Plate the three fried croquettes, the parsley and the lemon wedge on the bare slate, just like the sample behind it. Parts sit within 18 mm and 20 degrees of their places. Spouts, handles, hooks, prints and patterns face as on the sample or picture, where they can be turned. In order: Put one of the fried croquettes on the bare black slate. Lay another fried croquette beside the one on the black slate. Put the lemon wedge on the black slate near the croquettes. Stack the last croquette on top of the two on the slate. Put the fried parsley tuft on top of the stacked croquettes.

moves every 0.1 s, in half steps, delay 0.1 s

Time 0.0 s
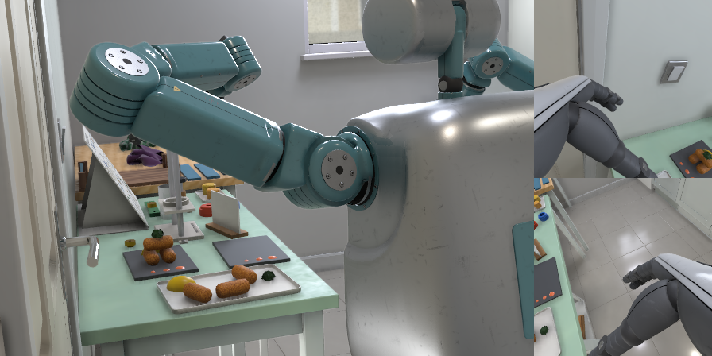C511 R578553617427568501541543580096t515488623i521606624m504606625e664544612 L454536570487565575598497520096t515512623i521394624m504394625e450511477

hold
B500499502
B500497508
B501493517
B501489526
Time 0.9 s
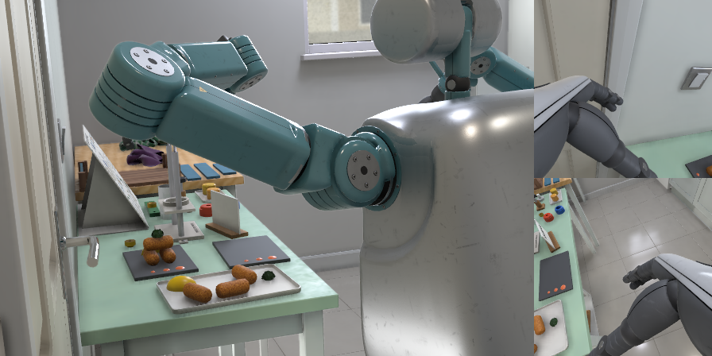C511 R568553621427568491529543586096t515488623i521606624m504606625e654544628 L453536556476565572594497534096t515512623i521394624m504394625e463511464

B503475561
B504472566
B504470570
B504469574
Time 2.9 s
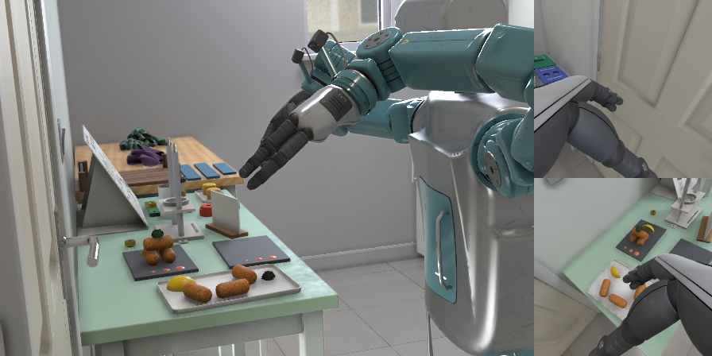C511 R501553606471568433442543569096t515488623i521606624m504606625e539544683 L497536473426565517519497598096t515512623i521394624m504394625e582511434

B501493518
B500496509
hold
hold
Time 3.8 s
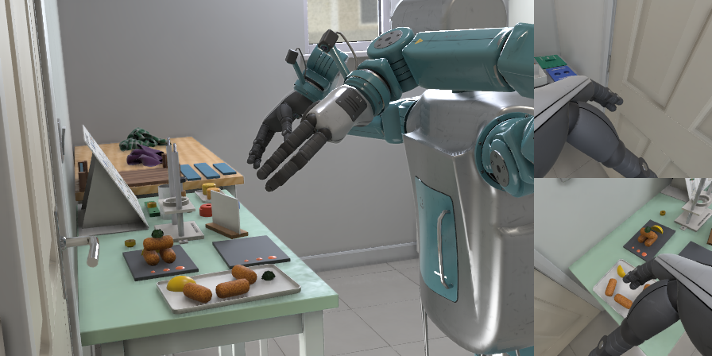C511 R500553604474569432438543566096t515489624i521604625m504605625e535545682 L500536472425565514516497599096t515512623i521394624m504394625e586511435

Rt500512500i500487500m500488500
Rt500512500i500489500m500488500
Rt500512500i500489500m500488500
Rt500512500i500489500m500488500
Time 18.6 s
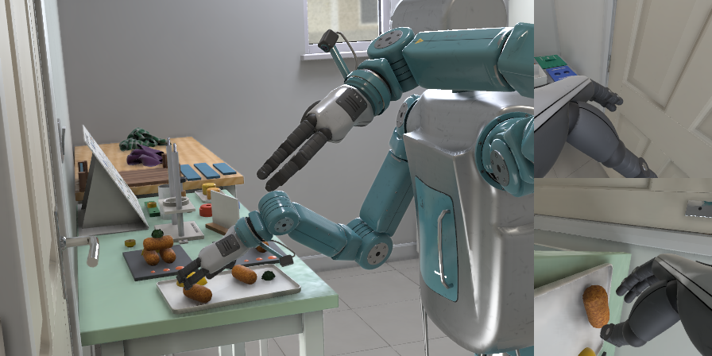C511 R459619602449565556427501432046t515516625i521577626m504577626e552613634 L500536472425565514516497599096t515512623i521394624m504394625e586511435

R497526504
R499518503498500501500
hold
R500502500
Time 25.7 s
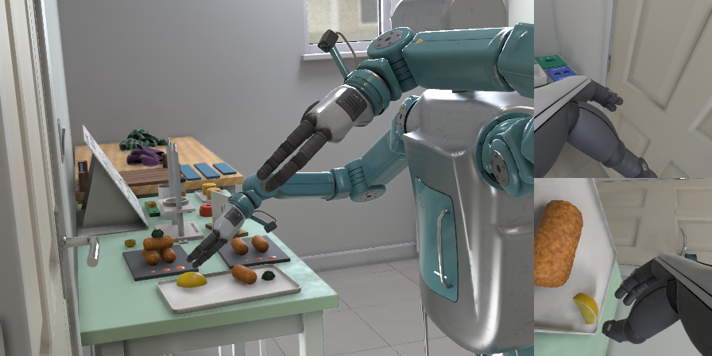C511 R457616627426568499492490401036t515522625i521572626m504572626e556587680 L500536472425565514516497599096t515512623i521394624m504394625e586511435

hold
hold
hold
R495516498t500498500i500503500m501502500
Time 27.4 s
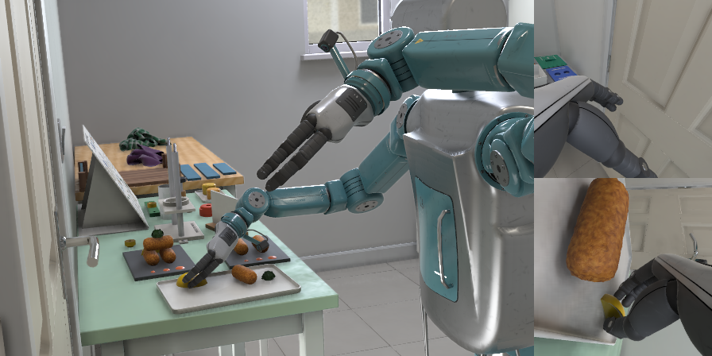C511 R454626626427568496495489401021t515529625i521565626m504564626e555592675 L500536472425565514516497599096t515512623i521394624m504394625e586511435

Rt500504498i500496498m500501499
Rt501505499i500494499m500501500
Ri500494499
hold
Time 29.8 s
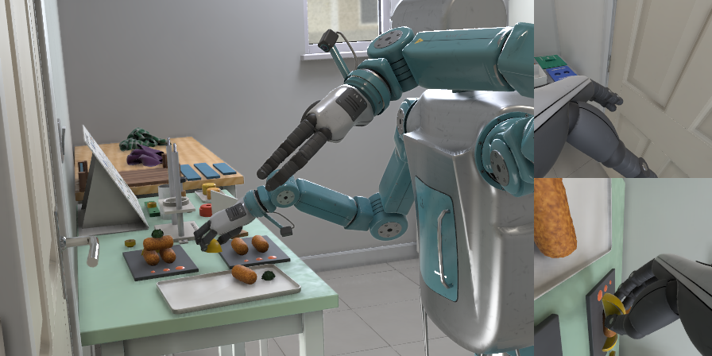C511 R463614654456568558415489448019t515529625i522564626m504563625e567608662 L500536472425565514516497599096t515512623i521394624m504394625e586511435

R506494532501538502500e484520461
R506494532501540502500
R508496531502540499500
R507496534502538499500
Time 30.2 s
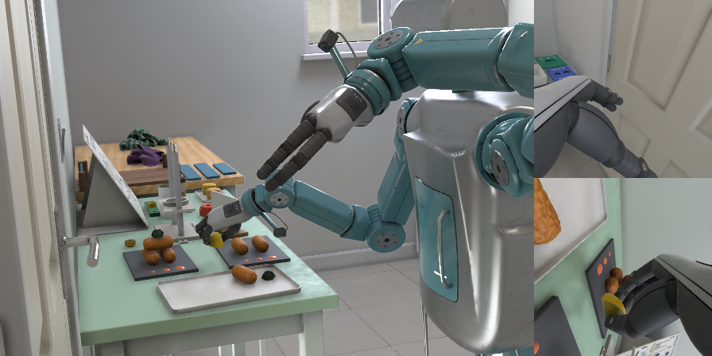C511 R465613661474568569404489474019t515529625i522564626m504563625e563611654 L500536472425565514516497599096t515512623i521394624m504394625e586511435

R507496534500538500500
R507496534500540500500
R507496534500540500500
R507496534500538500500
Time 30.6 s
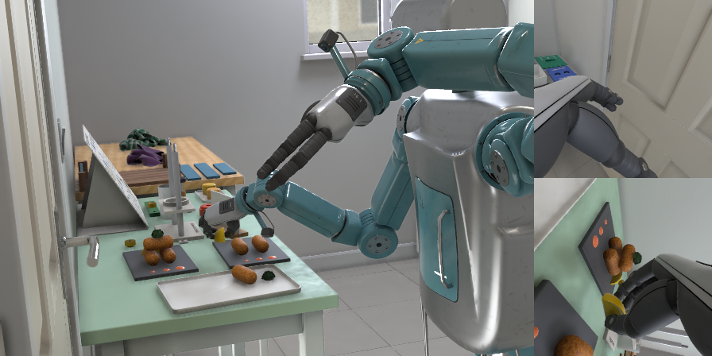C511 R468612669495568573401489503019t515529625i522564626m504563625e557612647 L500536472425565514516497599096t515512623i521394624m504394625e586511435

R507498534500538500500
R508498536502540499500
R508498536502540499500
R506498537500538500500
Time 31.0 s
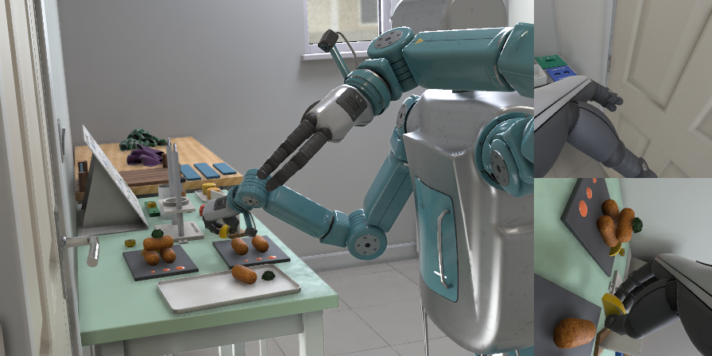C511 R470612676516568572406489531019t515529625i522564626m504563625e550610643 L500536472425565514516497599096t515512623i521394624m504394625e586511435

R506500537500538500500
R508502536500538500500
R508502536500538500500
R508502536500538500500
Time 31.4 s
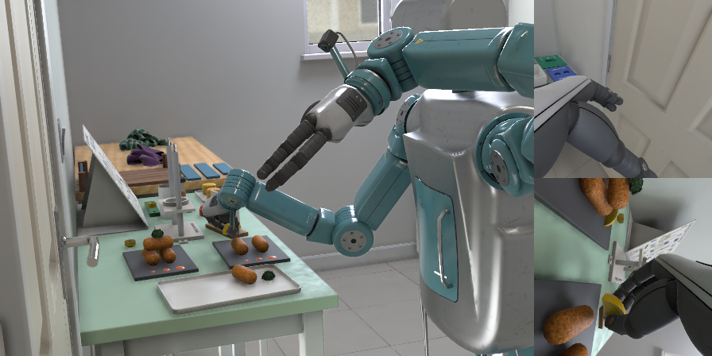C511 R473612684535568564418489557019t515529625i522564626m504563625e543607641 L500536472425565514516497599096t515512623i521394624m504394625e586511435

R507504539500540500500
R507506539500540500500
R509506538500538500500
R509508538500538500500
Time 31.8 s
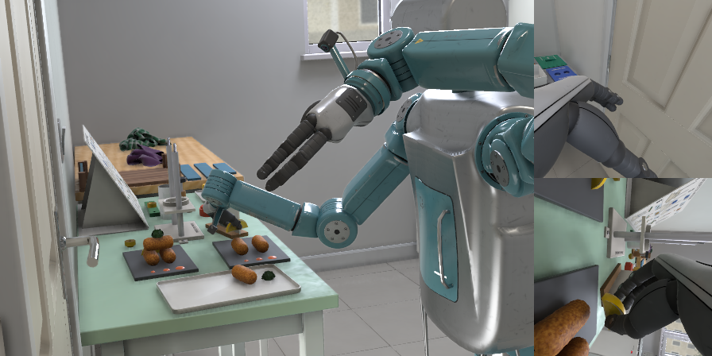C511 R475613692553568551438489578019t515529625i522564626m504563625e534601641 L500536472425565514516497599096t515512623i521394624m504394625e586511435

R509512538500538500500
R507518534500538500500
R506522531500536500500
R506526526501530502500
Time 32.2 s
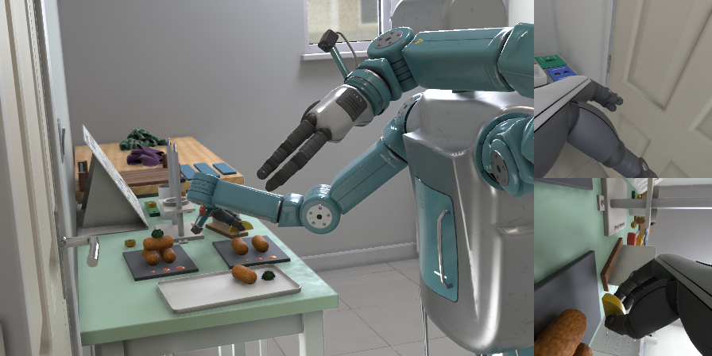C511 R477617698565568534463489592019t515529625i522564626m504563625e525592643 L500536472425565514516497599096t515512623i521394624m504394625e586511435

R505530520501522502500
R503532512500512500500
R500528504
R500520500500500500500
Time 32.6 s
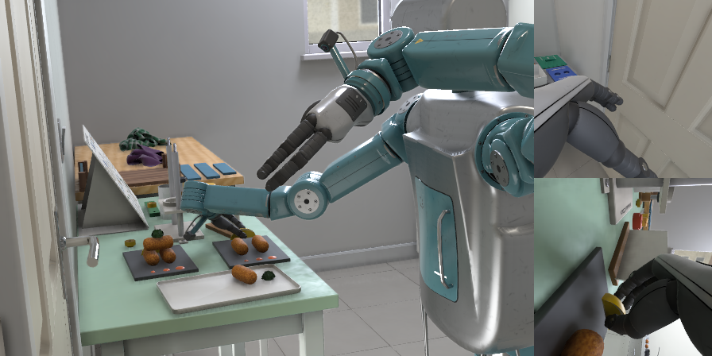C511 R478623701568568527473489596019t515529625i522564626m504563625e521586644 L500536472425565514516497599096t515512623i521394624m504394625e586511435

R500512500
Rt502506499
hold
hold
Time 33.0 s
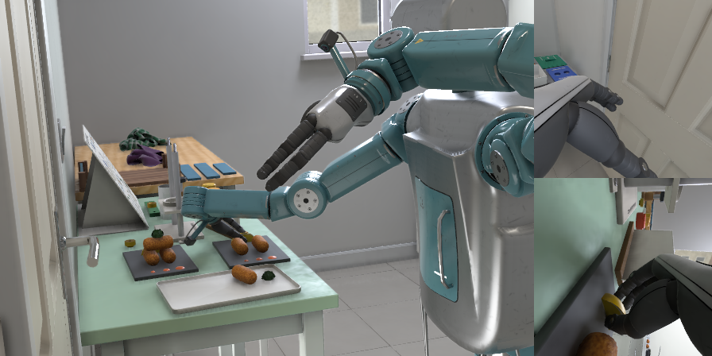C511 R478624701568568527473489596019t516530625i522564626m504563625e521586643 L500536472425565514516497599096t515512623i521394624m504394625e586511435

R500502500t501503499i499497499
Rt499500500i500499500
Rt500499500i500501500m500501500
Rt500498500i500502500m500502500
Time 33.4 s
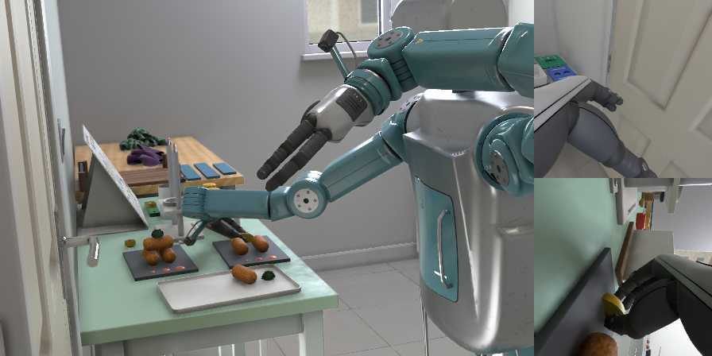C511 R478625701568568527473489596021t515528625i522565626m504563625e521586643 L500536472425565514516497599096t515512623i521394624m504394625e586511435

R499492498t500498500i500502500m500503500
R500480496t500497500i500503500m500504500
R500468487500498500500t500493499i500508499m500508500
R501464475500496500500
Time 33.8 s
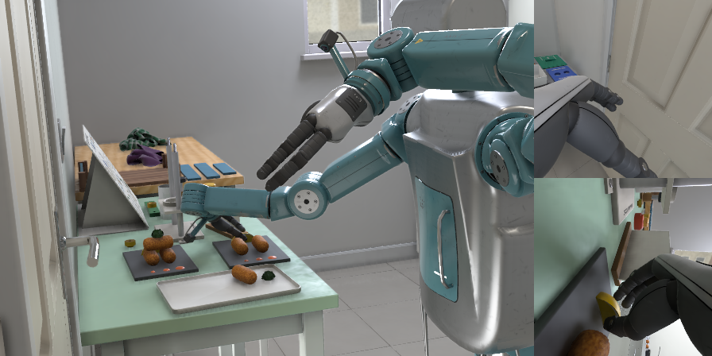C511 R478621700568568528472489595029t515525625i522569626m504568625e522587643 L500536472425565514516497599096t515512623i521394624m504394625e586511435

R503468463499486498500
R504474456498476496500t500498500i500501500m500502500
R507482448498468496500e542556471
R506486446498464496500e545554468
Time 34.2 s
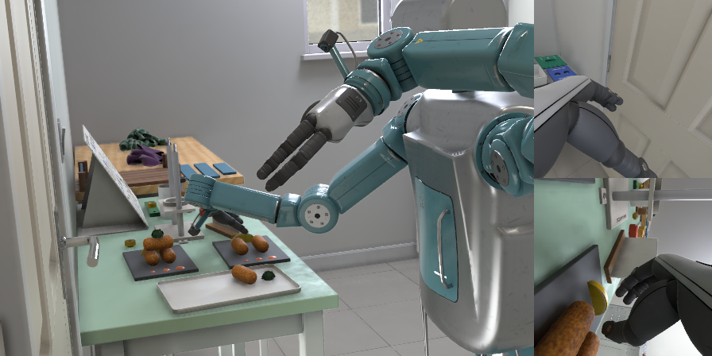C511 R479615691563568538457490590039t515520624i521574625m504573625e529597639 L500536472425565514516497599096t515512623i521394624m504394625e586511435

R506488446498462496500e544548472
R506490446498462496500
R508492447498464496500e543534493
R506492446498464496500e542528500
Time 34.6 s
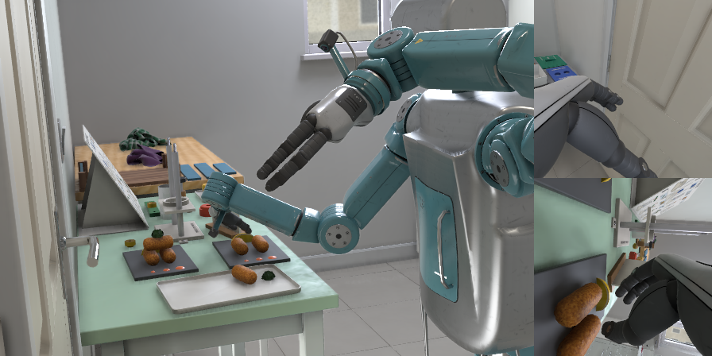C511 R480613680552567553433492574039t515520624i521574625m504573625e538606635 L500536472425565514516497599096t515512623i521394624m504394625e586511435

R507494448498462496500
R506496446498462496500
R506496446498464496500
R507496448498464496500
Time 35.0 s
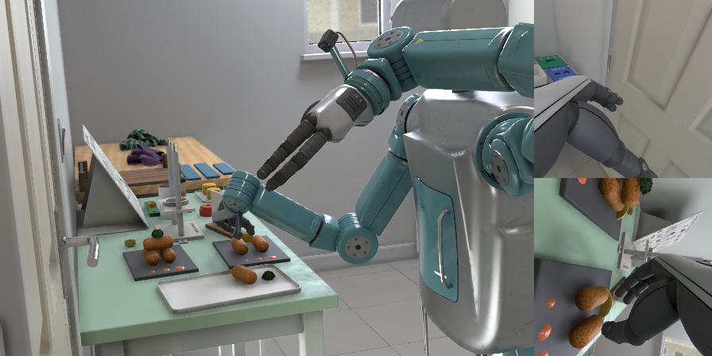C511 R480612669537566565415495553039t515520624i521574625m504573625e547611634 L500536472425565514516497599096t515512623i521394624m504394625e586511435

R508498447498464496500
R508498447497462495500
R507498448497462495500
R507498448496464497500
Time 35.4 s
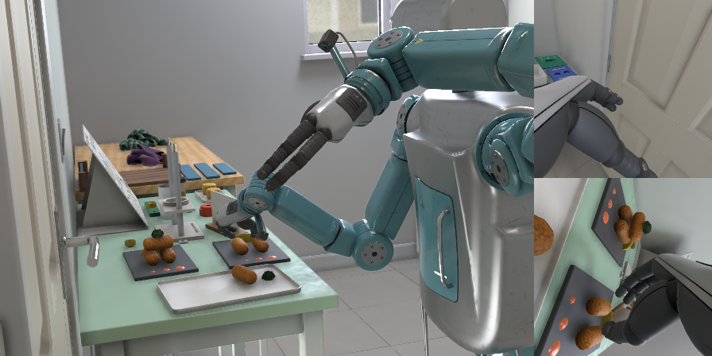C511 R481611658519566572404498527039t515520624i521574625m504573625e554615633 L500536472425565514516497599096t515512623i521394624m504394625e586511435

R507500448496464497500
R507500448498462496500
R507502450498462496500
R507502450498462496500e527504514
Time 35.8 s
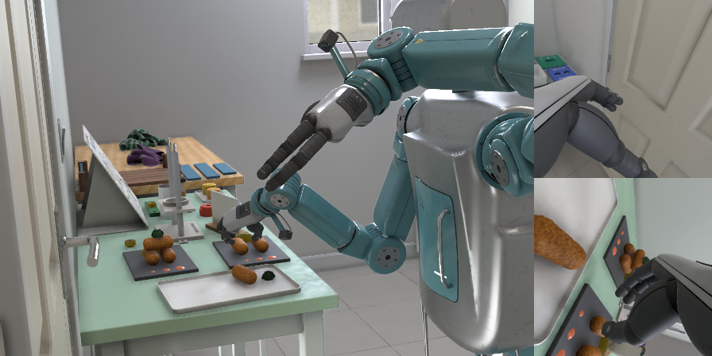C511 R482611647500567574400501499039t515520624i521574625m504573625e561617634 L500536472425565514516497599096t515512623i521394624m504394625e586511435

R507502450498462496500e523504516
R506502451496462497500e522504514
R506504451496462497500
R507506450498464496500
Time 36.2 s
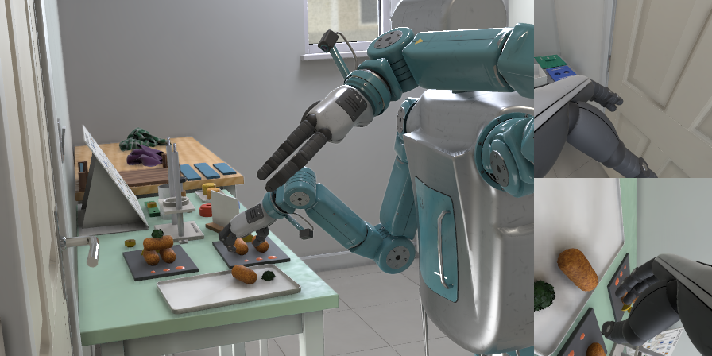C511 R483612636481569570404503471039t515520624i521574625m504573625e566617637 L500536472425565514516497599096t515512623i521394624m504394625e586511435

R507510450498464496500
R505512455496466497500
R502514468496472497500
R500514480499482498500
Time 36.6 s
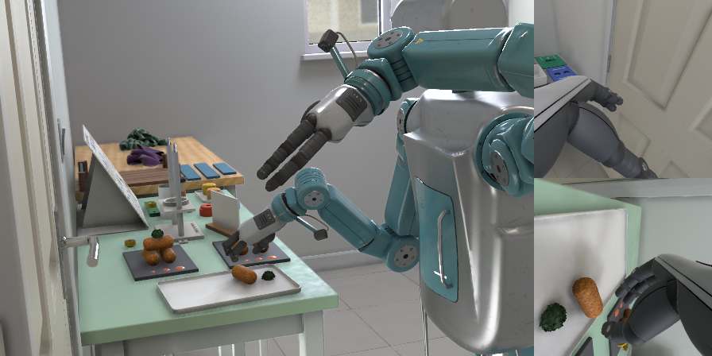C511 R483614626466570563414504449039t515520624i521574625m504573625e570618640 L500536472425565514516497599096t515512623i521394624m504394625e586511435

R500510491499492498500
hold
hold
hold
R495514509t500497500i500503500m500504500
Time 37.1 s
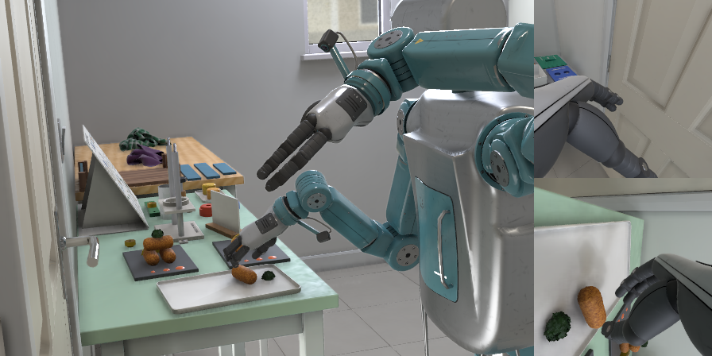C511 R483615625465571561416505446039t515520624i521574625m504573625e570617640 L500536472425565514516497599096t515512623i521394624m504394625e586511435

R492528515501500502500
R493534514t500497500
R496532511
R498528505
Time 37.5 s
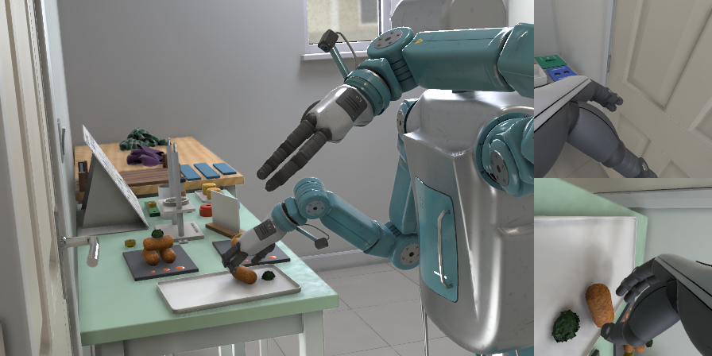C511 R482621628464570561416504446045t515517624i522576625m504577625e574617643 L500536472425565514516497599096t515512623i521394624m504394625e586511435

R499520503
R500510500
hold
hold
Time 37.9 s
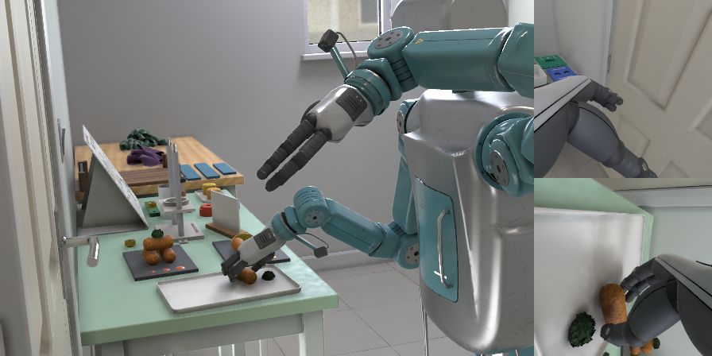C511 R482624628464570561416504446045t515517624i522576625m504577625e576617643 L500536472425565514516497599096t515512623i521394624m504394625e586511435

hold
Rt500506500i500494500m500495500
R500502500t500512500i500489500m500489500
Rt500512500i500488500m500488500
Rt500501500i500499500m500498500
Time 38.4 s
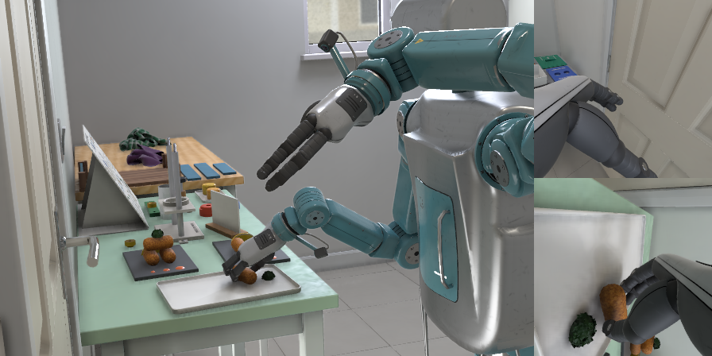C511 R482625628464570561416504446028t515525625i522568626m504568625e576617643 L500536472425565514516497599096t515512623i521394624m504394625e586511435

Rt500502499i499498499
hold
Rt501505499i500495499m500498499
R500498500
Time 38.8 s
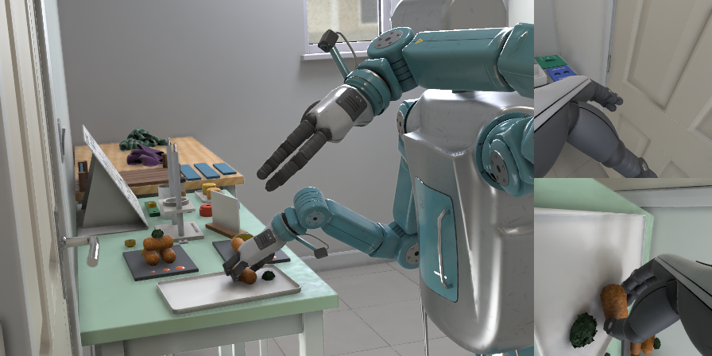C511 R482625628464570561416504446029t515525624i521568625m504570625e576617643 L500536472425565514516497599096t515512623i521394624m504394625e586511435

R501490502
R500480504m500499500
R501474515500498500500
R501472526500494500500
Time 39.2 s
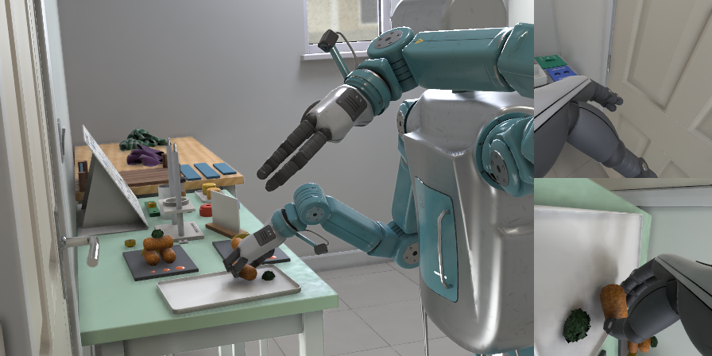C511 R482621630464570561416504445028t515525624i522567625m504568625e575617644 L500536472425565514516497599096t515512623i521394624m504394625e586511435

R502474537500484500500
R504480542500476500500
R505482544500468500500
R506484546500462500500
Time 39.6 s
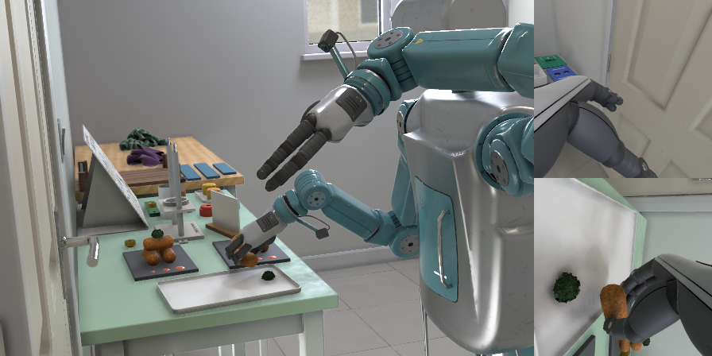C511 R482617638454570554426504432028t515525624i522567625m504568625e578612658 L500536472425565514516497599096t515512623i521394624m504394625e586511435

R506486546500460500500
R506488546500460500500
R504488547499462498500e531432574
R504490547499462498500e526430565
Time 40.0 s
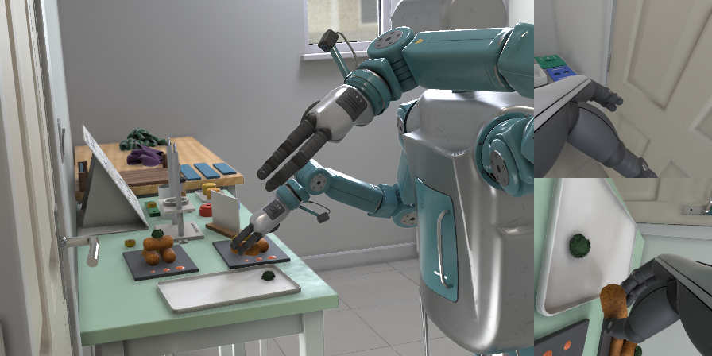C511 R483614647441570539449505414028t515525624i522567625m504568625e585598676 L500536472425565514516497599096t515512623i521394624m504394625e586511435

R504492547500460500500e523430558
R504492547500460500500e517434550
R504492547499462498500e506446537
R503492547499462498500e498464523
